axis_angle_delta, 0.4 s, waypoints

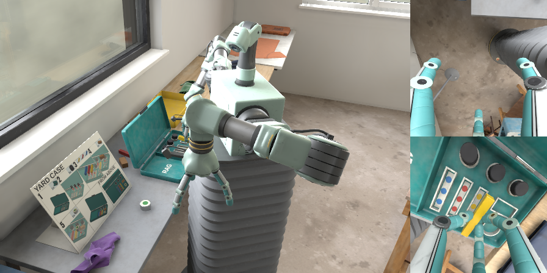R 94 -532 72, 9 -7 -99, -53 -85 1, 16, tips 0 -20 147, 10 9 146, -13 8 145. L 269 363 447, 0 0 -100, 0 -100 0, 142, tips 0 82 147, 71 -41 147, -71 -41 147. Base. Camera 470 1083 1079, -24 -82 -52, -97 26 4

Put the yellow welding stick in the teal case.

right position: 0.1 0.2 0.0; gripper: 0.1; thumb: 0.0 0.6 -0.2; index: -0.3 -0.4 -0.2; middle: 0.1 -0.3 -0.1
left position: 0.0 0.0 0.0
base: 0.0 0.0 0.0
